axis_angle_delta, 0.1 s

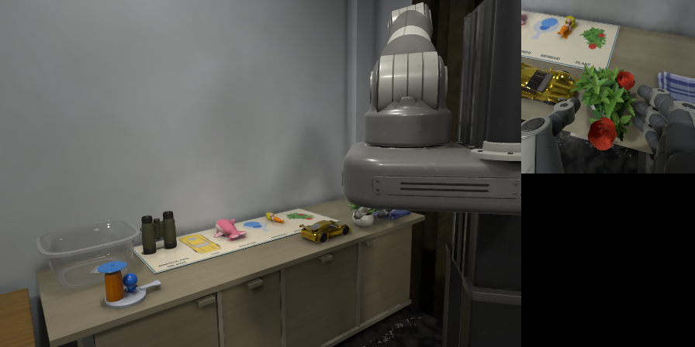R 129 -565 61, 63 -32 -71, -46 -89 -1, 96, tips 0 -60 176, 30 58 178, 0 58 178, -30 58 178. Base. Camera 118 734 421, 29 -94 -17, -96 -29 -4

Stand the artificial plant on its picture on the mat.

position: 1.2 -0.6 -1.3; rotation: -0.71 0.36 -0.61 0.3; gripper: 9.6; thumb: 0.0 0.0 0.0; index: 0.0 0.0 0.0; middle: 0.0 0.1 0.0; ring: 0.0 0.0 0.0
base: 0.0 0.0 0.0
